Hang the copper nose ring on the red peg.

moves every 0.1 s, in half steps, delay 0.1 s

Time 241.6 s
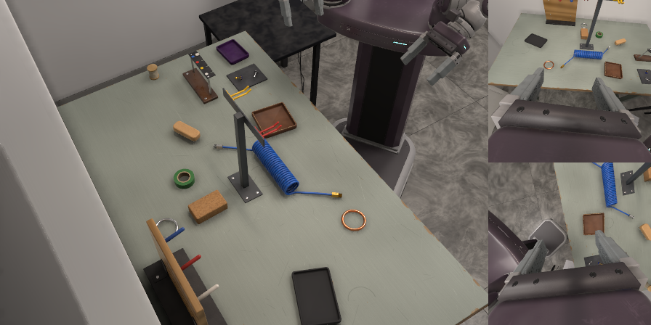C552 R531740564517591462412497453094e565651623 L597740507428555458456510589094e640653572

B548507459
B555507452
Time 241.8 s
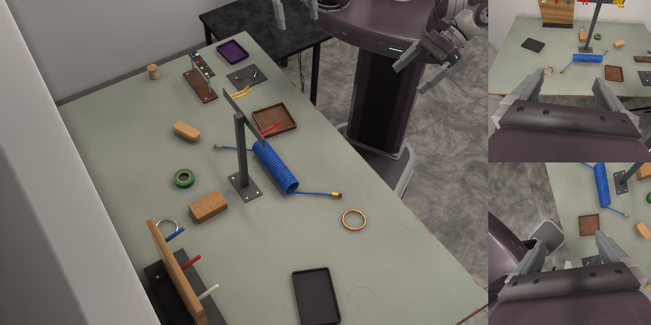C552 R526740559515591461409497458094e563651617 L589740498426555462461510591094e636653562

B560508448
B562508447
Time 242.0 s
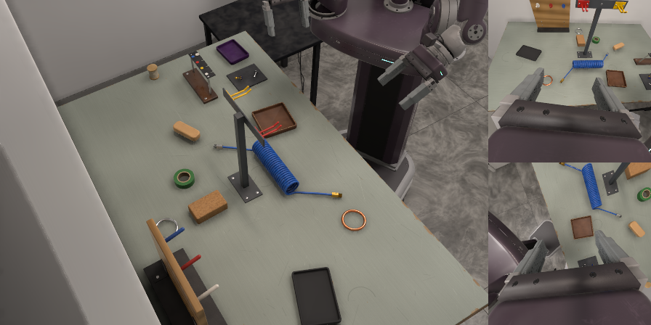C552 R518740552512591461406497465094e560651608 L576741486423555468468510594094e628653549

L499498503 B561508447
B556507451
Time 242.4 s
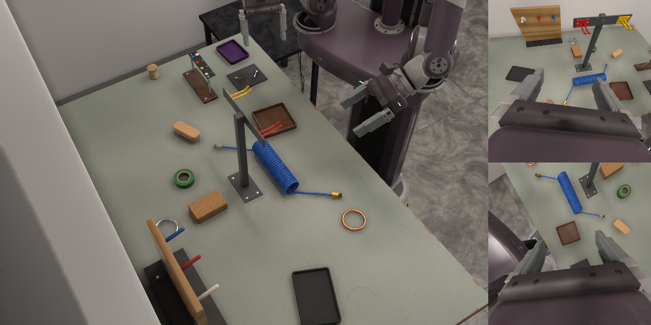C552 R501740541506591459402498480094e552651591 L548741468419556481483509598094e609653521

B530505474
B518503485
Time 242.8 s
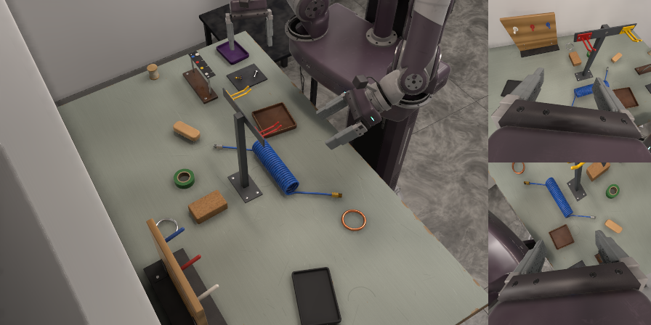C552 R493740538503591459401498487094e546651582 L535741461418556486490509599094e598653508

hold
hold
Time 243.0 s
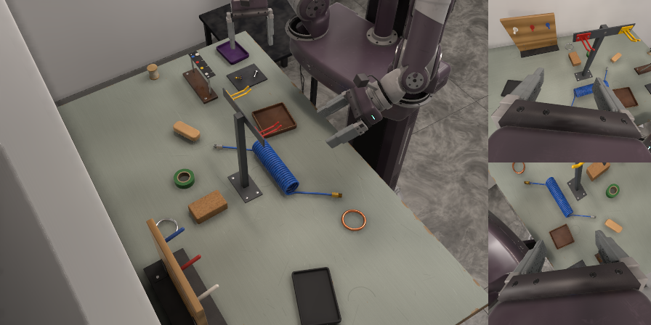C552 R494740539503591459401497487094e546651582 L536740462418555486490510599094e598653508

hold
hold
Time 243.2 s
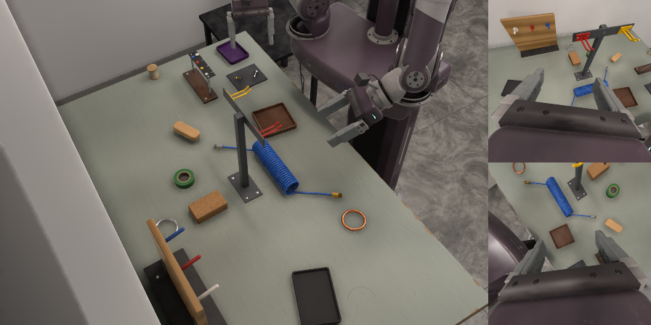C552 R494740539503591459401497487094e546651582 L536740462418555486490510599094e598653508

hold
hold
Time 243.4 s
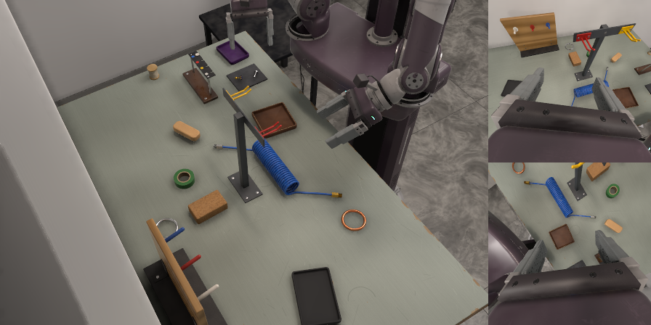C552 R493740538503591459401498487094e546651582 L536740462418556486490510599094e598653508

L507510499493502490500
L513522496486506478500
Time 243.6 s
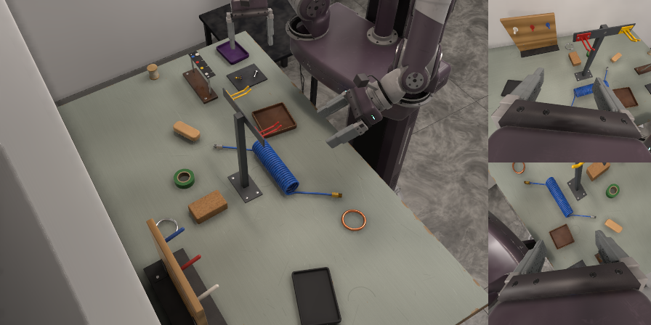C552 R493740538503591459401497487094e546651582 L536741462419556486490511599094e598653508

L517534494480512463500
L523544491475518454500
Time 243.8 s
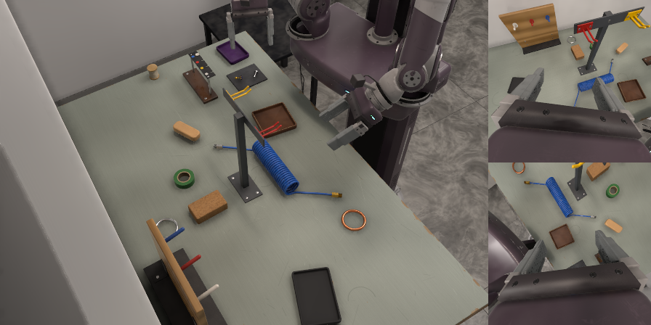C552 R493740538503591459401497487094e546651582 L538744461424563484495518598094e598653509

L525548491475524448500
L528548491480528446500
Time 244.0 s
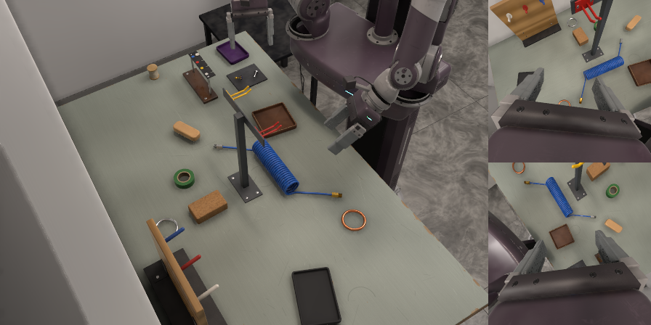C552 R493740538503591459401497487094e546651582 L540749460436575483507527596094e598652508

L528546491484530448500
L527544493487532451500
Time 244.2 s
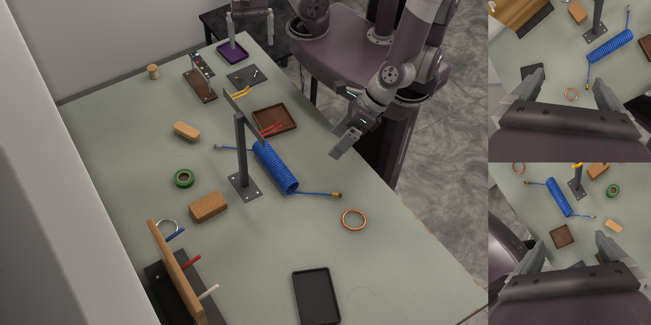C552 R494740538503591459401497487094e546651582 L544754459450585484524531592094e596651506

L525544494491536452500e464502459
L527544495495540453500e461510459
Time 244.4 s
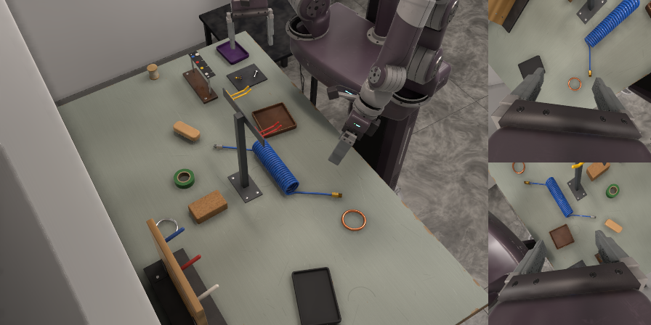C552 R493740538503591459401497487094e546651582 L546759459465592486541529587094e593650501

Re500500500 L528542494495546459500e464518462
Re499496499 L530544493495552465500e467522465
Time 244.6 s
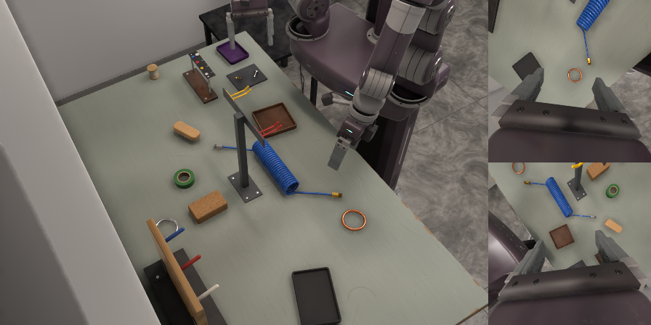C552 R493740538503591459401497487094e546651582 L549764458479597489559522578094e589652497

L528546491494556475500e470522465
L527548490491558483500e474518463
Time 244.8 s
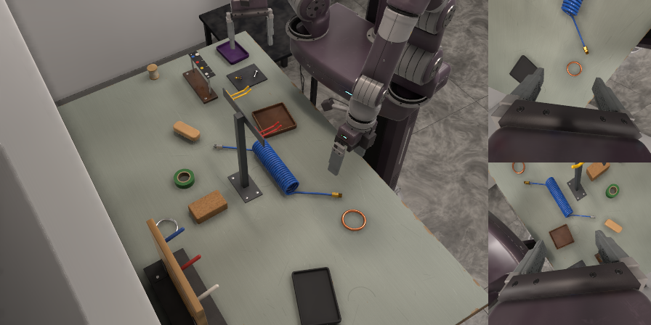C552 R493740538503591459401497487094e546651582 L552769457488599490576515563094e585654493

L525548488487558490500e480518466
Re500500500 L524548490484560496500e488524472
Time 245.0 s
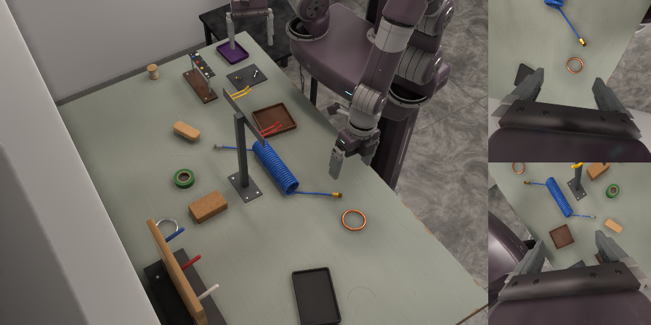C552 R493740538503591459401497487094e546651582 L555775455491599489589513544094e582656488

L524546490483560497500
L523546488483560495500
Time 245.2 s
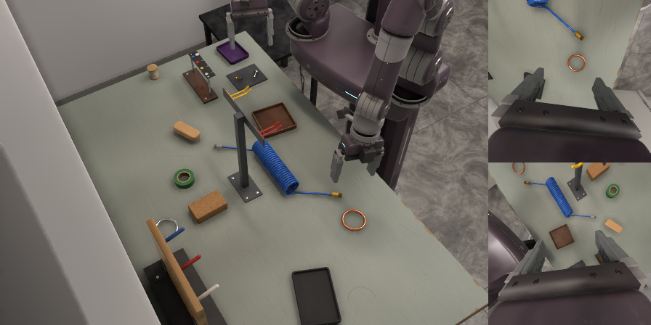C552 R493740538503591459401498487094e546651582 L557780454489598486597514522094e580659485

L524548487482558493500
L525552486480558492500
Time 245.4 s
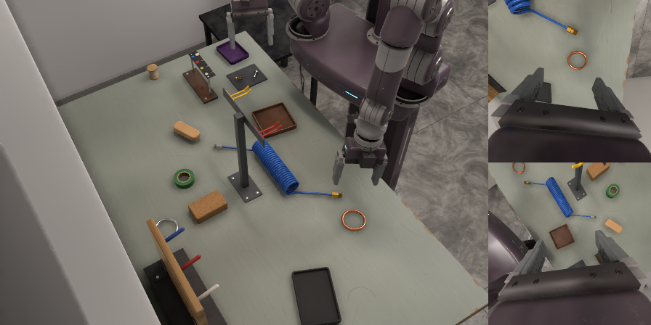C552 R493740538503591459401497487094e546651582 L559785453487598482599513498094e578662481

L522562480479558490500
L520576477480554489500
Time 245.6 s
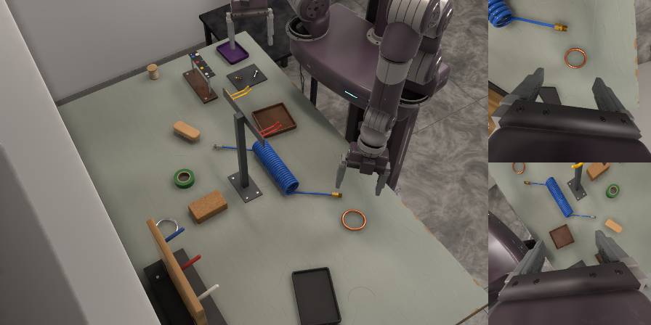C552 R493740538503591459401497487094e546651582 L561792451486597478597509476094e577666476

L511578477484540490500
L503572480490524493500
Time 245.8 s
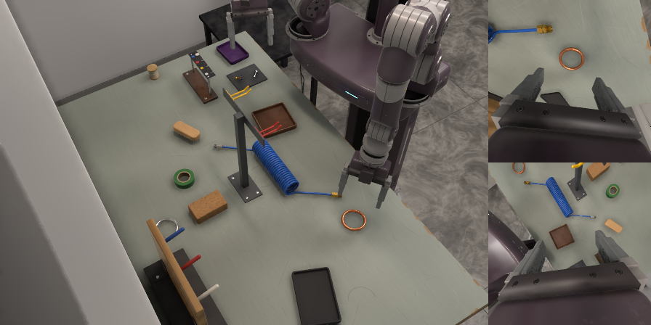C552 R493740538503591459401497487094e546651582 L562801449485596475590503457094e574674468

L500554486494510497500
L500532492497502500500
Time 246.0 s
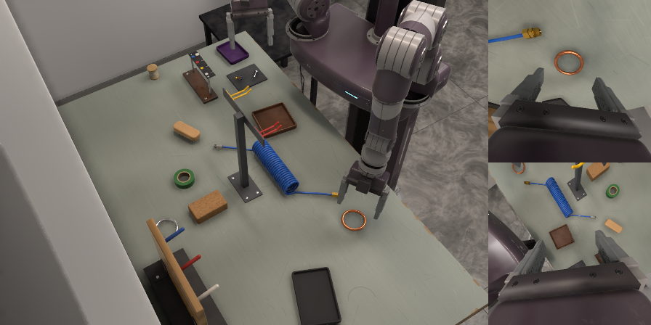C552 R493740538503591459401497487094e546651582 L562808446484595474587501450094e571683462

L500512497
hold
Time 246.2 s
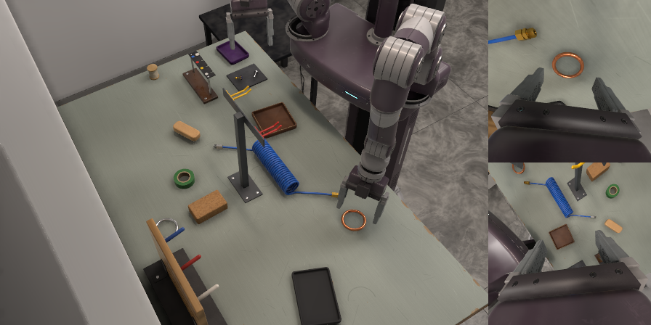C552 R493740538503591459401497487094e546651582 L562811445484595473587500450094e570687459

hold
hold
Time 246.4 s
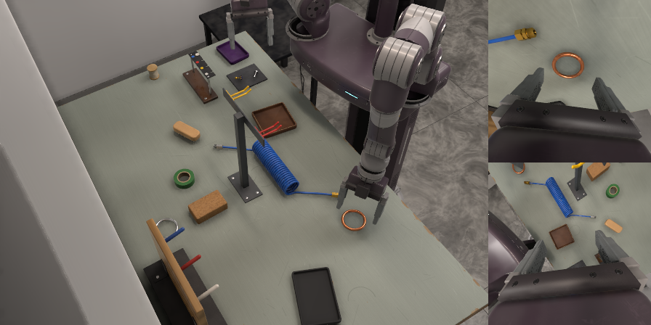C552 R493740538503591459401497487094e546651582 L562811446484595473587500450094e570687459

L501500501
hold
L499508499500502500500
L491522494500504500500
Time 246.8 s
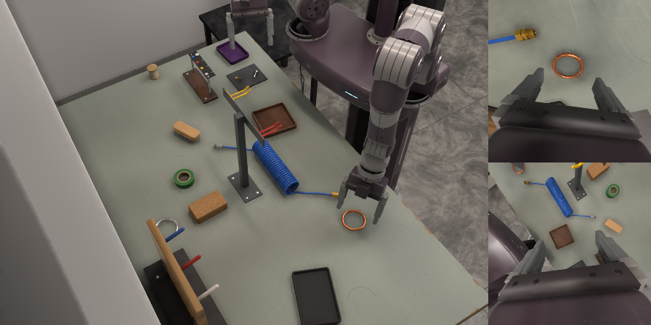C552 R493740538503591459401497487094e546651582 L562811446484595473587500450094e570687459

L487528493
L490526493
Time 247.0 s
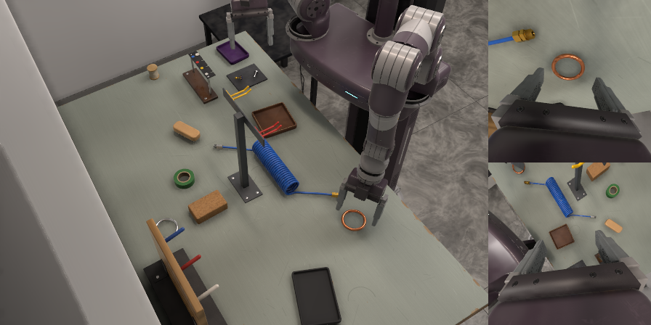C552 R493740538503591459401497487094e546651582 L561814445484595473586500449094e569690458

L494522494
L496514496
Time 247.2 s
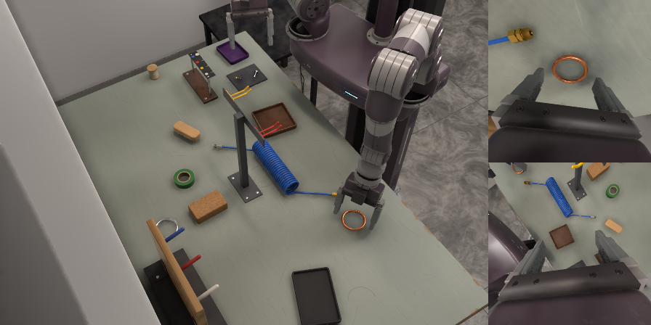C552 R493740538503591459401497487094e546651582 L560817444484595474586500449094e568693456

L499508499
L500504500
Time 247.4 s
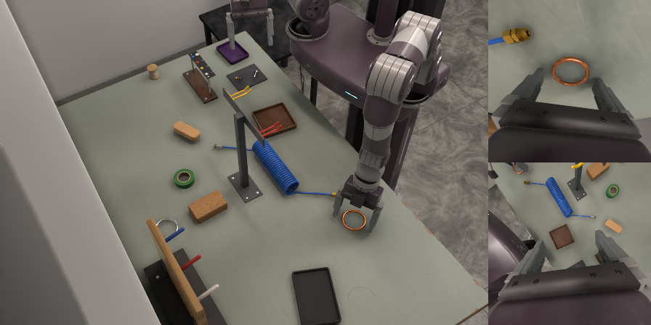C552 R493740538503591459401497487094e546651582 L559819443484595473586500449094e567695456

L500502500
hold
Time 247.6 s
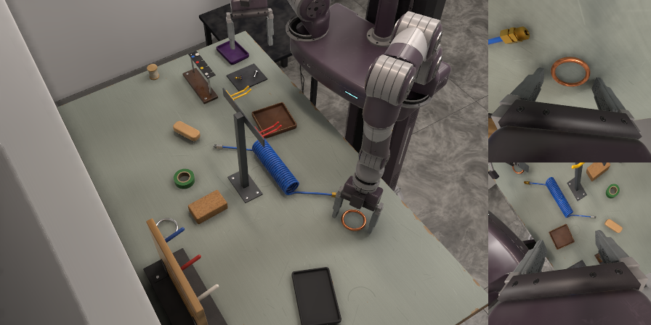C552 R493740538503591459401497487094e546651582 L559820443484595473586500449094e567696455

hold
L501500501499500499464
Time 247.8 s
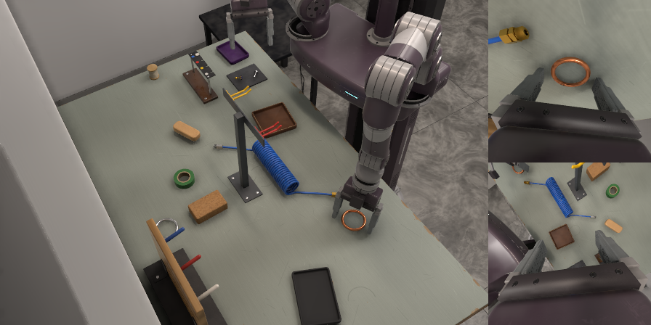C552 R493740538503591459401497487094e546651582 L559820443484595473586500449094e567696455

hold
L501500501500500500500
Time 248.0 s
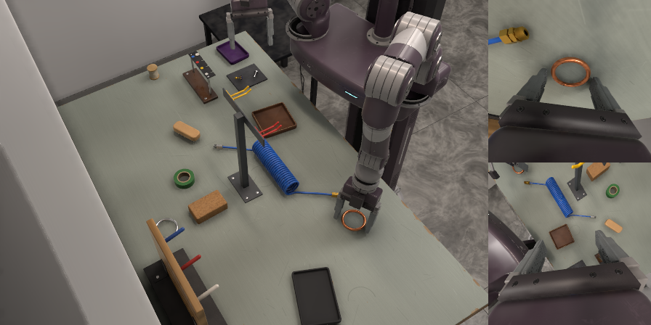C552 R493740538503591459401497487094e546651582 L559820443484595473586500449069e566696455

hold
hold
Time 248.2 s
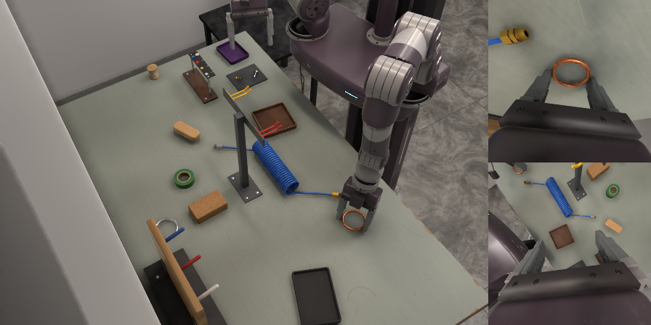C552 R493740538503591459401497487094e546651582 L559820443484595473586500449069e567696455

hold
L499478499
L494454497496502501500
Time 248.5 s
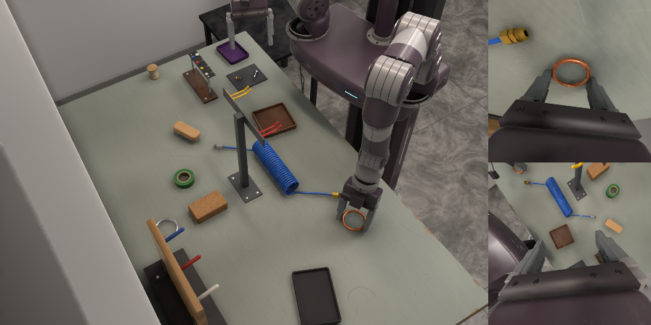C552 R493740538503591459401497487094e546651582 L559819443484595473586500449069e567696455

L477436489487506507500
L459428482480508514500
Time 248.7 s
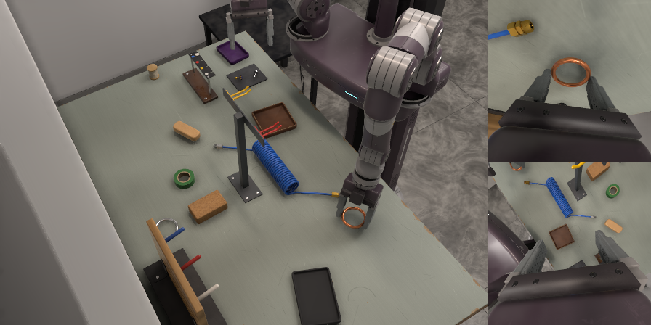C552 R493740538503591459401498487094e546651582 L558813443483594471585499448069e567691457

L447430476475510517500
L443436472472512520500
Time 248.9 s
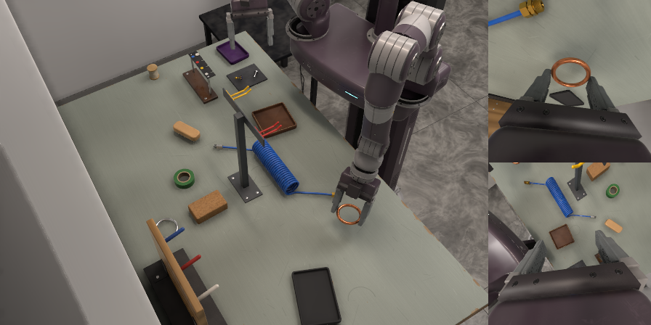C552 R493740538503591459401497487094e546651582 L553805440476590464583500445069e568685462

L437442470473512521500
L432446470473512521500
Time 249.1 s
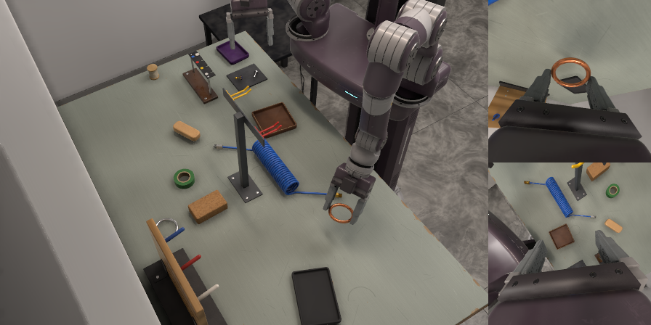C552 R493740538503591459401498487094e546651582 L546799437468584456581500441069e568682466

L426454467475514523500
L420460467475516523500
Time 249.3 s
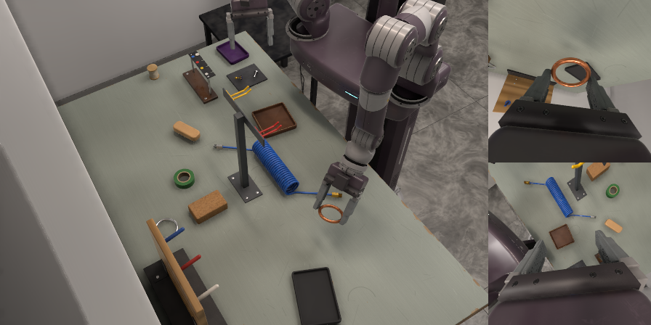C552 R493740538503591459401497487094e546651582 L538793433459576450578500437069e567681468

L415466464476516524500
L411470463476516524500
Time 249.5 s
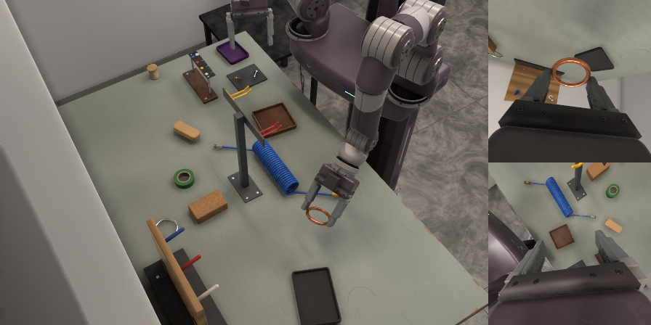C552 R493740538503591459401497487094e546651582 L529789430450568446574501433069e565682468

L408472463476516524500
L409470464478516526500
